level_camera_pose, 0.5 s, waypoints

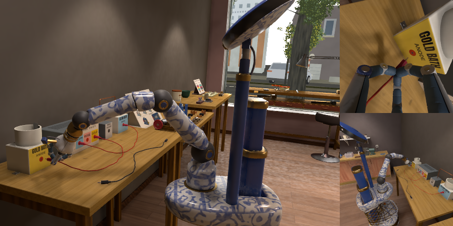R -481 457 1109, -57 79 22, -6 -31 95, 2, tips 0 -9 132, 7 4 129, -8 7 133. Base. Camera 1374, 1 20 98, 100 -4 0
R380614527443579522494469595002t500500500i500500500m500500500 B500500500

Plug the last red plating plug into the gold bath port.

R378615528443578524497468595000t500503499i502501502m503496498
